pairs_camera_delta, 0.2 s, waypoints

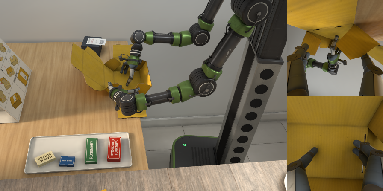R -102 -102 1793, -39 74 55, -25 -66 71, 90, tips 0 -54 146, 12 53 146, -12 53 147. L -101 -40 1627, 15 -29 95, -96 -26 8, 126, tips 0 77 145, 12 -74 147, -12 -74 147. Base. Camera 1096, 5 -77 -64

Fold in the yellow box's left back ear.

R: position x=+1 y=+9 z=+8 rotation rx=+0.7 ry=+0.4 rz=-0.1 grip=-1 thumb thumb_x=+0 thumb_y=+0 thumb_z=+1 index index_x=+0 index_y=+0 index_z=+0 middle middle_x=+0 middle_y=-2 middle_z=+1 | L: position x=+26 y=-3 z=+4 rotation rx=-0.5 ry=+1.1 rz=-1.5 thumb thumb_x=+0 thumb_y=-2 thumb_z=+1 index index_x=+0 index_y=+0 index_z=+0 middle middle_x=+0 middle_y=+0 middle_z=+0 | base forward=+0 left=+0 turn_left=+0.0
